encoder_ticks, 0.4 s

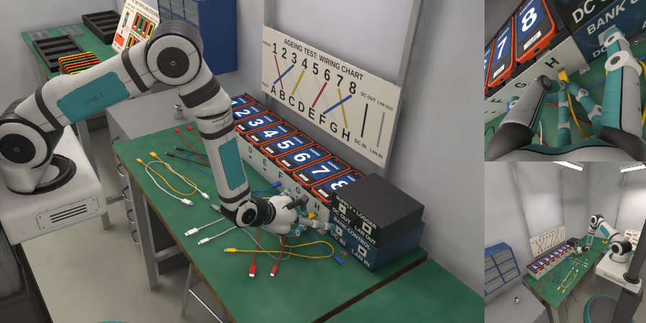R joints 27 57 113 145 49 7, 656 -186 43, 85 5 -53, -53 -3 -85, 1, tips 0 -5 143, 89 -29 145, 9 7 146, -8 6 145, -95 -31 143. Torso joints 737. Base. Camera 53 -894 861, 41 71 -57, 86 -50 -1
2360,2691,3329,3695,2604,2130,1,0,-5,143,89,-29,145,9,7,146,-8,6,145,-95,-31,143,737,0,0,2048

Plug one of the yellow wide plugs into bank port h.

2356,2690,3325,3703,2598,2132,0,0,-6,143,90,-29,145,3,5,143,-3,4,143,-100,-33,139,737,0,0,2048
